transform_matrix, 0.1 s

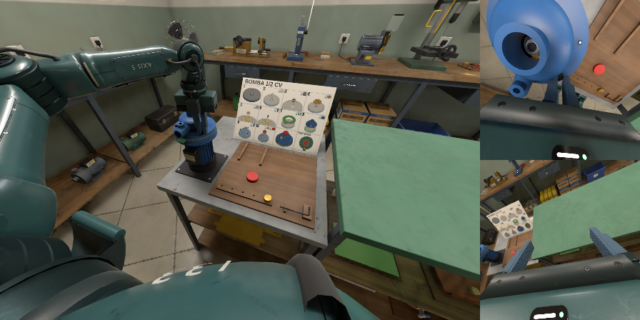R 214 -502 483, 86 4 -50, -3 -99 -14, 110. L 493 304 212, 0 -1 -100, 26 -97 1, 10. Base. Head 20 42. Camera 107 29 496, 69 26 -68, 35 -94 0
right matrix: 0.503 -0.035 0.863 0.214 -0.142 -0.989 0.043 -0.502 0.852 -0.144 -0.503 0.483; gripper: 0.110
left matrix: 0.965 0.262 -0.003 0.493 0.262 -0.965 -0.010 0.304 -0.005 0.009 -1.000 0.212; gripper: 0.010
base: 0.000 0.000 0.000
head: 0.355 0.741

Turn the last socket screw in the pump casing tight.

right matrix: 0.504 -0.035 0.863 0.214 -0.141 -0.989 0.042 -0.502 0.852 -0.143 -0.503 0.483
left matrix: 0.837 0.547 0.001 0.494 0.547 -0.837 -0.010 0.302 -0.005 0.009 -1.000 0.212; gripper: 0.024
head: 0.353 0.741
